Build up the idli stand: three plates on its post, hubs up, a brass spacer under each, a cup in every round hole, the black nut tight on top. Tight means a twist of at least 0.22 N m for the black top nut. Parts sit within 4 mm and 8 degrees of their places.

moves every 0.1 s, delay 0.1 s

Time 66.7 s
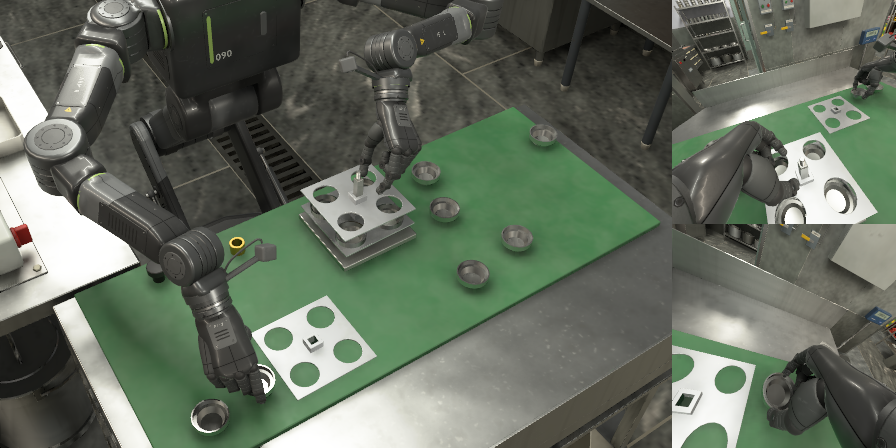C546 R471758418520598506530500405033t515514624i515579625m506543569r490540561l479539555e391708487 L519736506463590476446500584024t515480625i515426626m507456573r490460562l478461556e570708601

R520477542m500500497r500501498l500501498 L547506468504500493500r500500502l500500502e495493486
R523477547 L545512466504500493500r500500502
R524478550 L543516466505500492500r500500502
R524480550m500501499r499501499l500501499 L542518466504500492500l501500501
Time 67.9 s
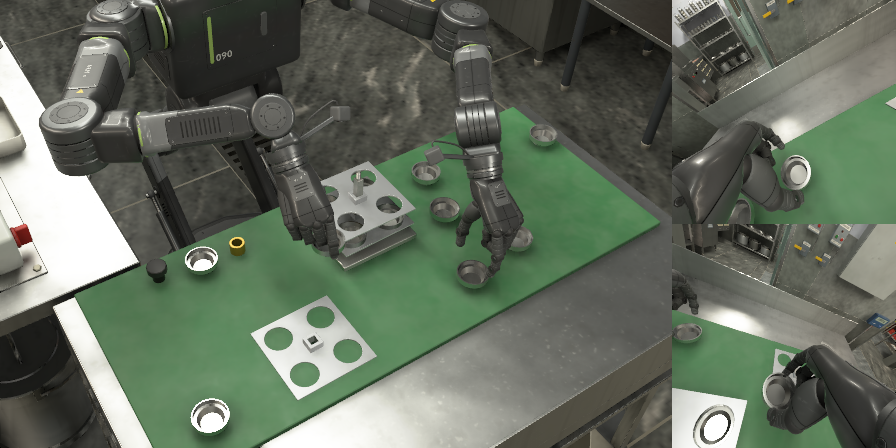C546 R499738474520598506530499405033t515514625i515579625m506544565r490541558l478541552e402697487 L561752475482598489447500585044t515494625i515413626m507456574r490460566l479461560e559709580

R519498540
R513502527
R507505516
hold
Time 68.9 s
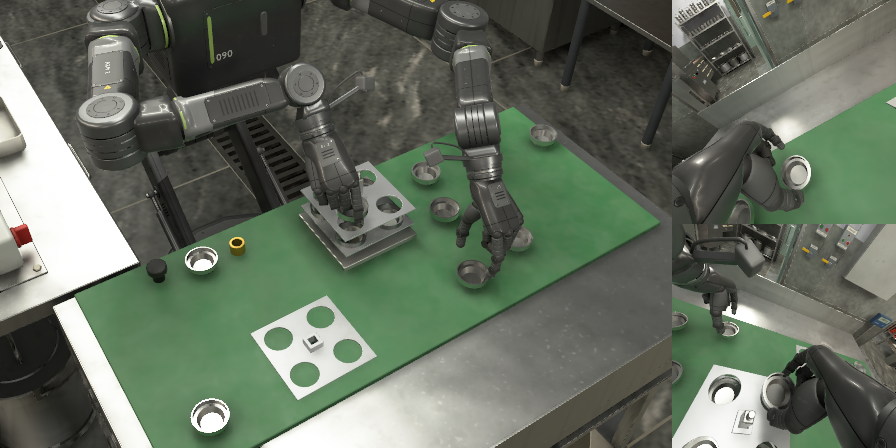C546 R507738491520598506530500405033t515514625i515579625m506544565r490541558l478541552e414696488 L561752475483598489447500585044t515494625i515413626m507456574r490460566l479461560e559709580

R498499500 L499498500
hold
L498498500
hold
hold
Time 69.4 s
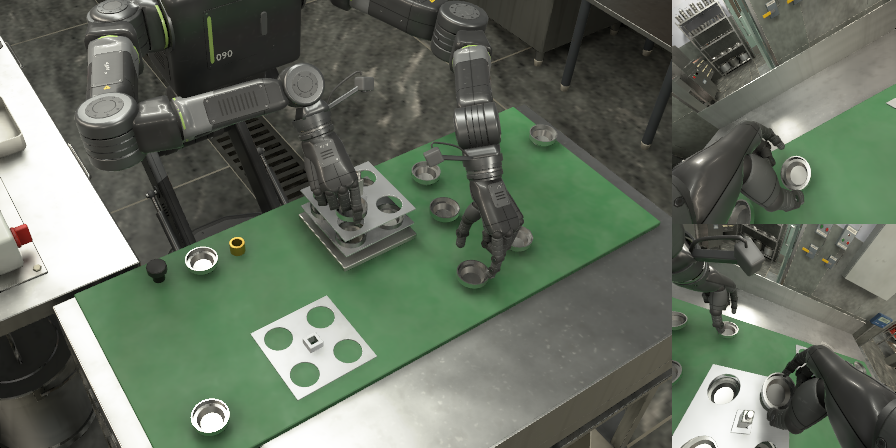C546 R507738491520598506530500405033t515514625i515579625m506544565r490541558l478541552e414696488 L561752474483598489447500584044t515494625i515413626m507456574r490460566l479461560e559709580

hold
R499505500t502508499r500501500 L499509501
R499512501 L499519501
R499515501 L499523501
R500512501t500506500i500494500 L500518500t500499500i500501500
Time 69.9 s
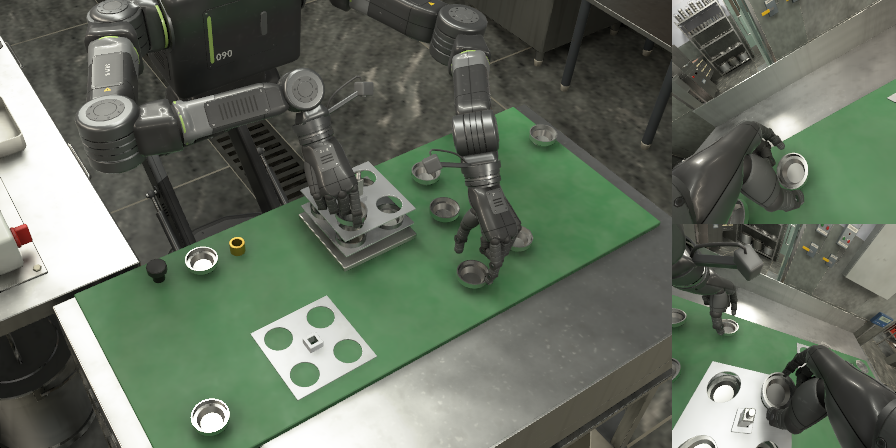C546 R507742491520598506530500405033t516514624i515579625m506544565r490542558l478541552e414697488 L561757474483598489447500585044t515494625i515413626m507456574r490460566l479461560e559711580

R500507501t500502500i500498500 L500511500t500497500i500503500
R499503501t499499500i500501500 L499505501
Lt500497500i500503500
R499500500t500498500i501502500 Lt500497500i500503500
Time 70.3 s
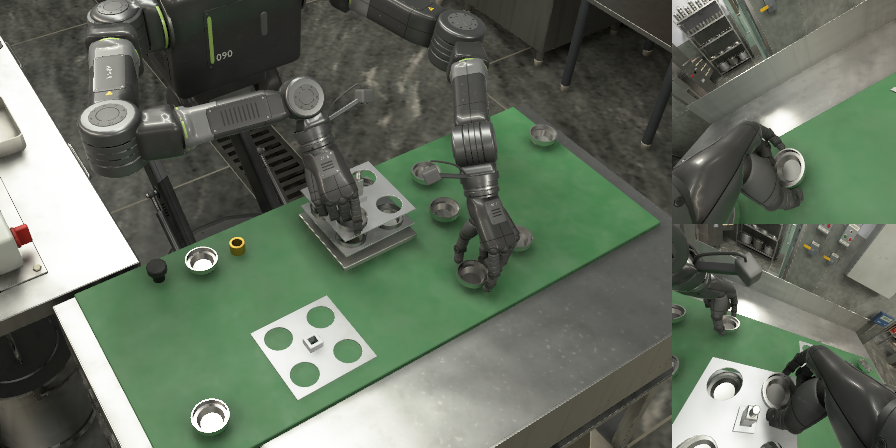C546 R507745491520598506530500405035t516513625i515581626m506544565r490542558l478541552e414699488 L561761474483598489447500585041t515492625i515416626m507456574r490460566l479461560e558714580

Rt500497500i500502500 Li500503500
R499498500t500494500i500505500m500500502r500499501l500499501 Lt500497500i500503500
R498493500i500505500m500499505r500500503l500499504 Lt500497500i500504500
R497487499i500504500m500500506r500500504 Lt500497500i500505500
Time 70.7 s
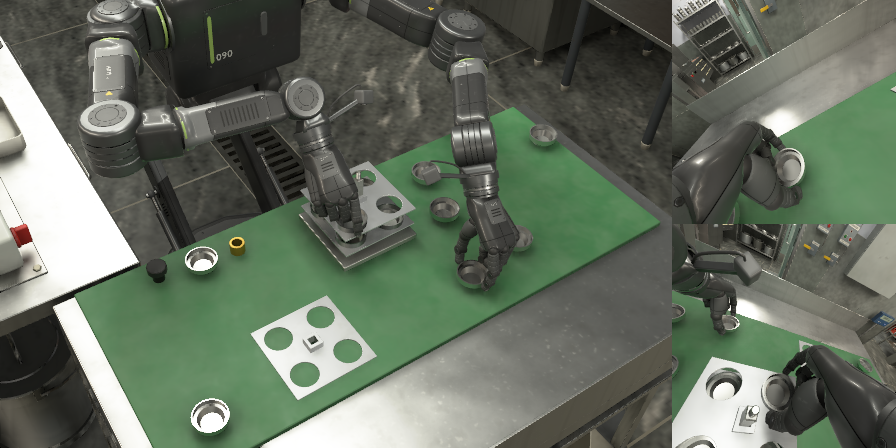C546 R507744491520598506530500405042t515508625i515585626m506544567r490541559l478540553e414699488 L561761474483598489447500584035t515488625i515419626m507456574r490460566l479461560e558714580

R494480496m500500506r500499503 Lt500497500
R489476491m500500505r500500502l500500502 L499498501t500501500i500501500
R482478479500502500500r500500502 L499494501t500496499i500505499m500500499r500500499l500500499
R475485467500504500500r500500502l500500502 L498488502t500493499i500507499m500500497r500500497l500500497
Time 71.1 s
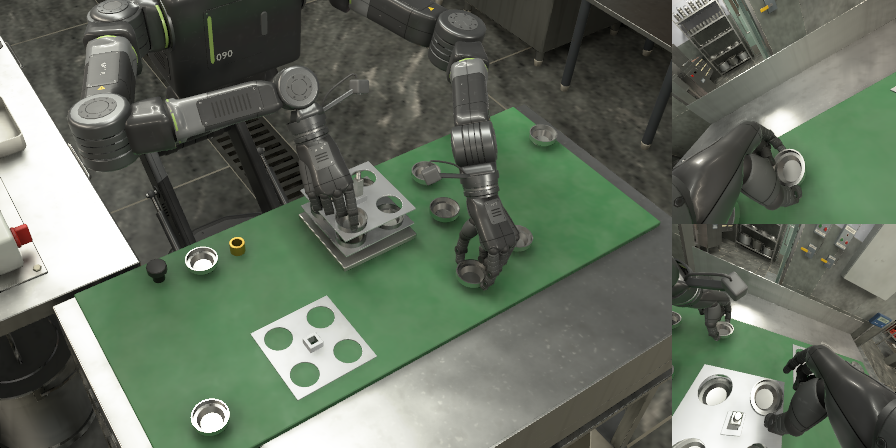C546 R504737488520598506530500405044t515507624i516587626m506544573r490541562l478540557e411696488 L561761474483598489447500585034t515488625i515421626m507456574r490460566l479461560e558714580

R471492457500506500500r500500502 L495477504
R469497453500507500500r500500502l501500501 L489469508t500491499i500507499m500500497r500500497
R470502453500507500500r500500502 L480463515i501508499m500500497r500500497l501499498e509481511
R471504453500507500500l501499501 L471463523m500500497l501499498
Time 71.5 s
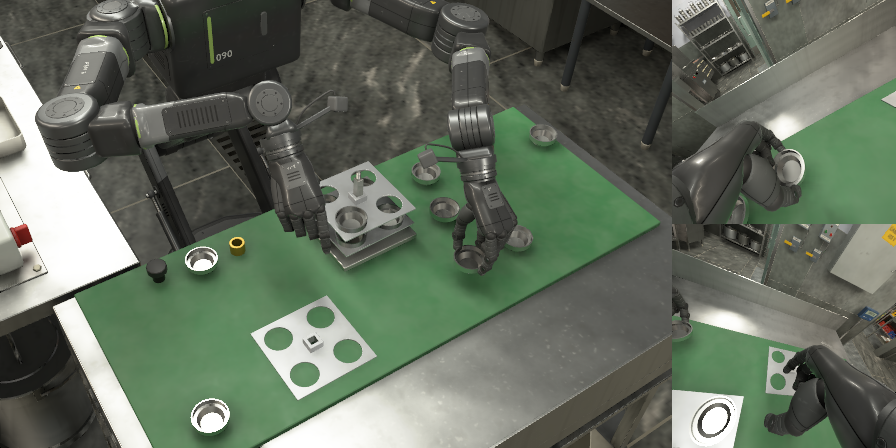C546 R493734470520598505522500402044t515507624i516587626m506544574r490541564l478540558e400695487 L558752476483598489446500584032t515487624i515422625m507456570r490460562l479461557e560710581

R471506452500507500500r500499501 L464467530m500500497r500500497l501499498
R471507453500507500500 L459473533m500500497l500500498
R471509453499507500500 L456480535
R471509453499507500500 L455485535m500499498r500499498l500499498e506491511
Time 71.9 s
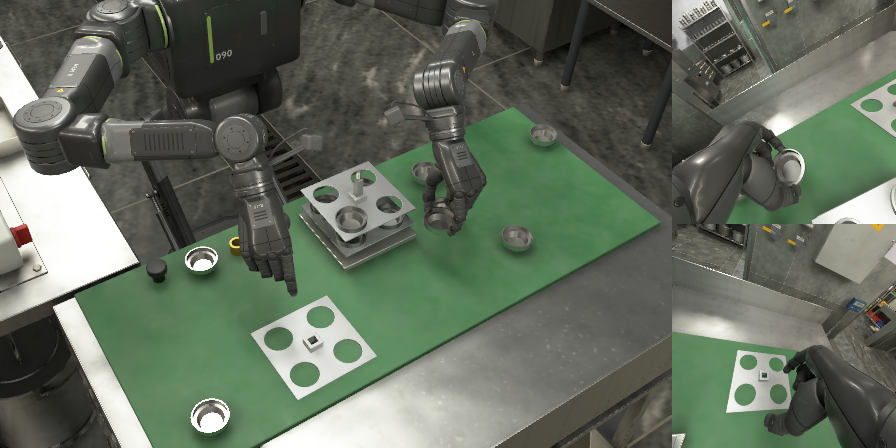C546 R481737451521598503512501401044t515507624i516587626m506544574r490540566l479539559e391698487 L543740488483598488446501584032t515487624i515422625m507456566r490460559l479460554e565704588

R472510453499507500500 L459492533e505492509
R472510453499507500500e493503501 L463496530501500501500
R473512454500507500500 L474501522m500500499r499499499
R473511453499507500500 L484502513
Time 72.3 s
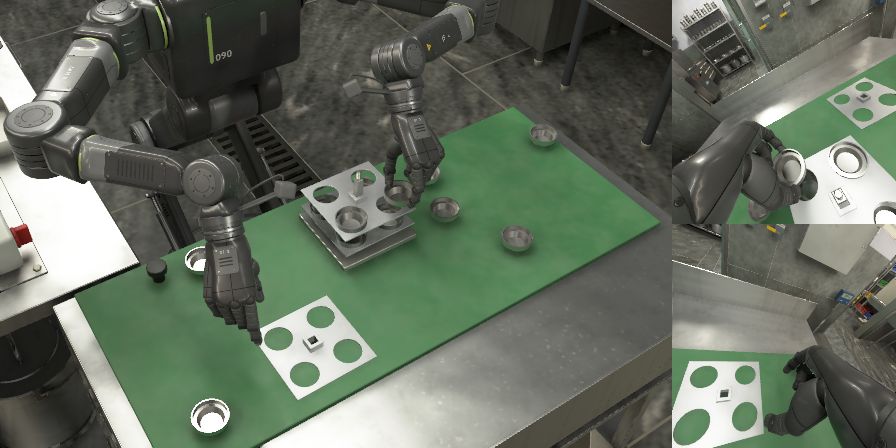C546 R470742431521598501503500400044t515507624i516587626m506544574r490540566l479539559e387700488 L528737500483598489446500584033t515487624i515422625m507455565r490459558l479459552e567701592

R473513453499507500500 L493503506
R474514454499506500500 L497501503500500500500
R477513460499505500500
R480512467499504500500
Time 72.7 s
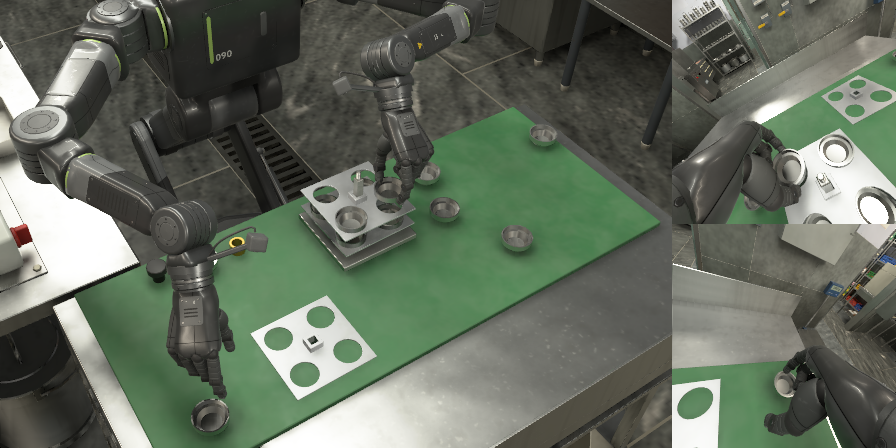C546 R458749410521598499493501400044t515507624i516587626m506544574r490540566l479539559e389703487 L525738502483598489446500584033t515487624i515422625m507455564r490458557l479459552e567702592

R486508477
R492506486
R497503495
hold
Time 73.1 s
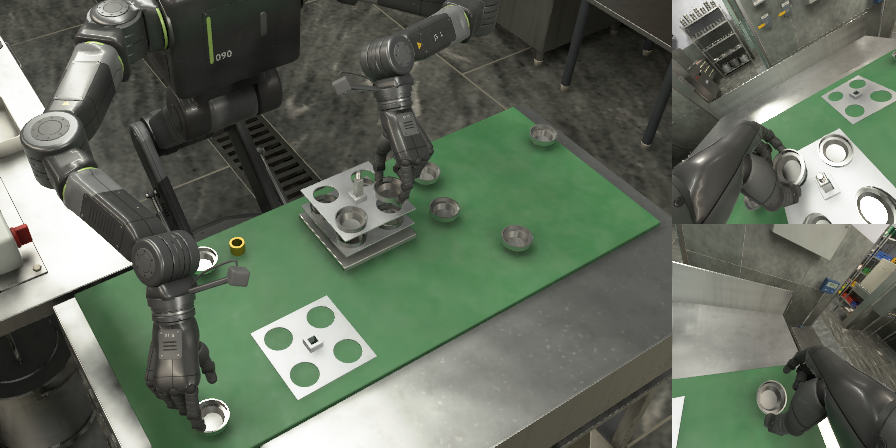C546 R454752403521598498491500400044t515507624i516587626m506544574r490540566l479539559e392704487 L525738502483598489446500584033t515487624i515422625m507455564r490458557l479459552e567702592

hold
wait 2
R501498502 L501500501
R502498502
hold
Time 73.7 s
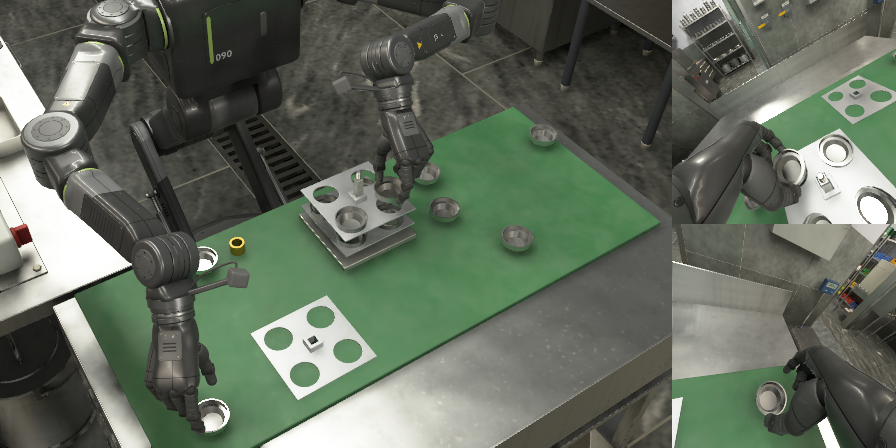C546 R454752403521598498491500400044t515507624i516587626m506544574r490540566l479539559e392705487 L525738502483598489446500584033t515487624i515422625m507455564r490458557l479459552e567702592

hold
hold
R500508502 L500505502501500500500
R500517502 L500511501
R499522502 L500514501
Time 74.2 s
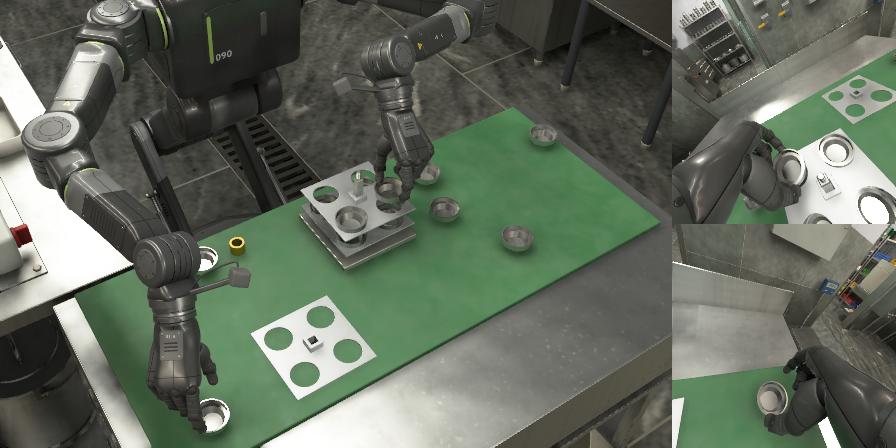C546 R454753403521598498491500400044t515507624i516587626m506544574r490540566l479539559e392705487 L525739502483598489446500584033t515487624i515422625m507455564r490458557l479459552e567702593

R500518502t500502500i500498500 L500512501t501494500i500506500r500499500
R499511502t500504500i500496500 L500508501t500498500i500502500r500499500
R500504502 L500503501t500501500i500499500r500501500
Rt500504500i500496500 L500500502500500500500t500501500i500499500r500501500
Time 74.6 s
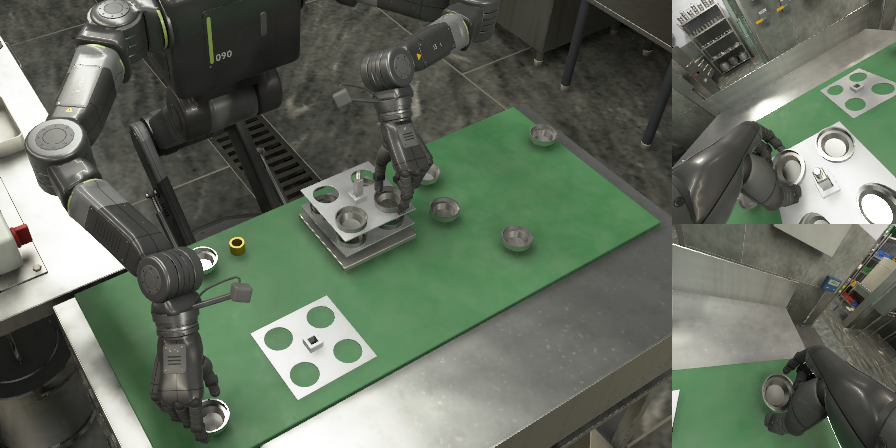C546 R454761403521598498491500400040t515509624i516584626m506544574r490540566l479539559e392709487 L525744502483598490446499584034t515487624i515422626m507455564r490458558l479459552e567705592

Rt500504500i500495500 Lt500502500i500498500
R500499501 Lt500503500i500498500
Rt500503500i500495500 L500498502t500505500i500494500m500500502r500500501l500500501
Rt500503500i499500500 L501493502i500493500m500501505r500500503l500500503
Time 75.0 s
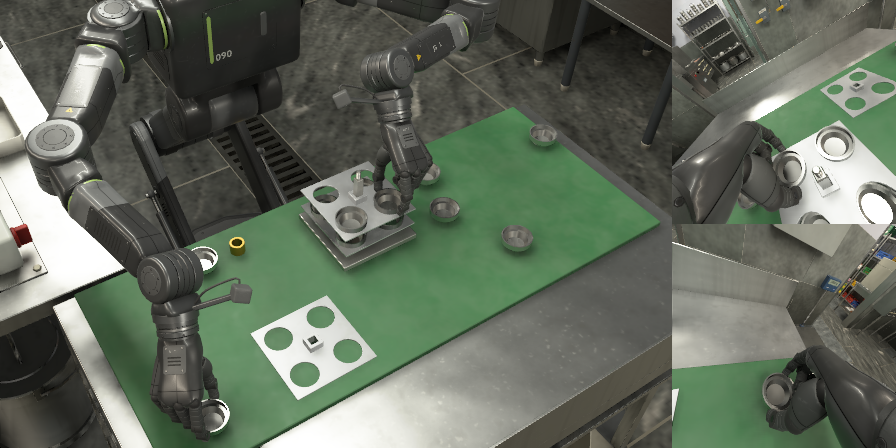C546 R454761403521598498491500400035t515512624i516580626m506544574r490540566l479539559e392709487 L525745502483598490446499584037t515489624i515420626m507455564r490459558l479459552e567705592

Ri500497500 L502487503m500500506r500501503l500501503
Rt500506499i500493499m500500497r500500497l500500498 L507480506m500500506l500500503
R500497502 L514476512m499500505r500500502l501502503
R501494504t500507499i500491499m500500497r500500497l501500497 L526478521500498500500r500500502l501502503e511489526
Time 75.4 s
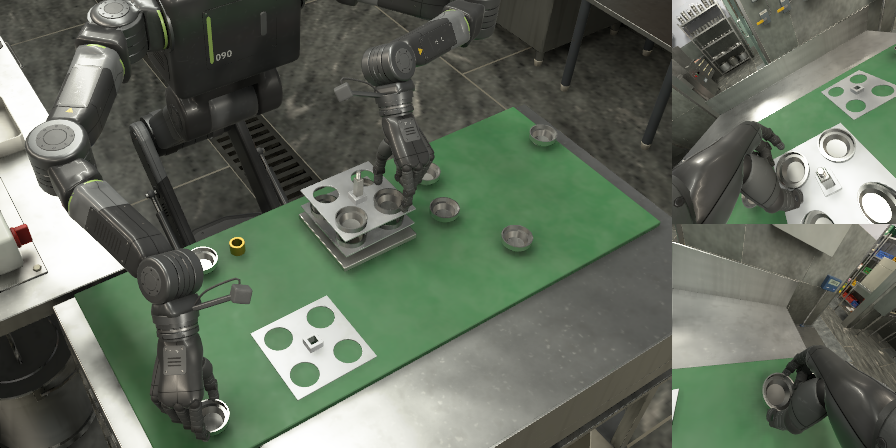C546 R454761403521598498491500400033t515513624i515579626m506544573r490540565l479539559e392709487 L526740503483598490446499584044t515493624i515413626m507456570r490460561l478459555e567703593

R503489508i501492499m500500497r500500497 L536485530500497500500r500500502l501501503e514493538
R506485517t500508500m500500497l501501498 L543492536500496500500m500500501r500500502l500500502e515497547
R511482528m500500497r500500497l500500498 L545498538500496500500r500500502
R515481539501500500500m500500497r500500497l500500498 L546502538500496500500r500500502l500500501
